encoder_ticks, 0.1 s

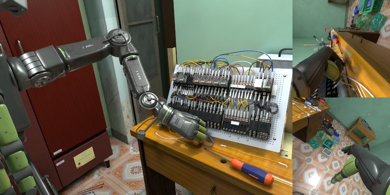R joints 116 11 -90 84 -100 87 -106, 521 32 295, 0 0 -100, 100 0 0, 96, tips 15 -12 123, 21 106 124, 4 106 125, -13 107 122, -28 104 102. L joints -49 103 10 108 -4 -41 64, 472 535 13, 30 66 -69, -94 32 -10, 0, tips 21 -44 80, 17 -47 124, 6 -43 75, -10 -40 66, -22 -39 59. Torso joints 298. Camera 767 28 425, -68 63 -38, 71 69 -12
3368,2172,1026,3005,905,3038,836,96,15,-12,123,21,106,124,4,106,125,-13,107,122,-28,104,102,1489,3221,2160,3274,2002,1582,2774,0,21,-44,80,17,-47,124,6,-43,75,-10,-40,66,-22,-39,59,298

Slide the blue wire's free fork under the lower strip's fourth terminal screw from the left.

3368,2172,1026,3004,905,3038,836,96,15,-12,123,21,106,124,4,106,125,-13,107,122,-28,104,102,1516,3205,2144,3271,1991,1633,2754,0,21,-44,80,16,-51,126,6,-43,75,-10,-40,66,-22,-39,59,298
